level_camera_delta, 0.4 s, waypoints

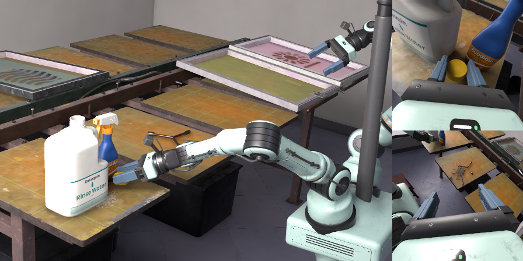R 489 523 2032, -82 55 -17, -40 -34 85, 94. L -167 813 1598, -91 42 6, 6 0 100, 47. Camera 868, 3 37 93, 100 -8 0

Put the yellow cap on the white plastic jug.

R500500500 L492354459500469500490
